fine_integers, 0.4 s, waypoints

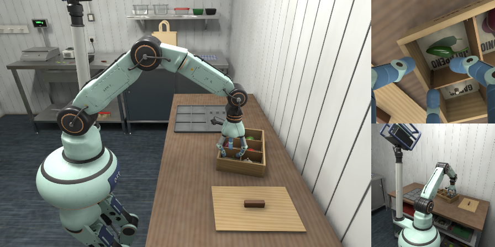R 586 -4 92, 0 -1 -100, 92 40 0, 48, tips 0 -33 146, 27 16 147, -27 16 147. Base. Camera 410 -804 673, -1 87 -49, 100 1 -1
58619,-418,9152,17141,26235,-104,4837,0,-3340,14636,2737,1573,14653,-2736,1575,14657,0,0,0

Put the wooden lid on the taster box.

60800,-10127,9975,10539,29526,-137,5556,0,-3633,14623,3102,1767,14645,-3071,1776,14648,1,4,-1
